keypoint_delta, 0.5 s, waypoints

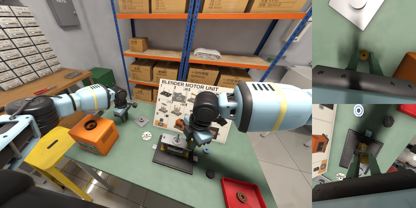R 149 414 236, 0 100 0, 31 0 -95, 24. L -205 527 471, 0 100 -1, -34 -1 -94, 26. Base. Head 12 40. Camera 1344, 0 64 77, 100 0 0

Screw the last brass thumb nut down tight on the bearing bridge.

R500500501512500517488500483 L500501500509500525491500476 B500500500
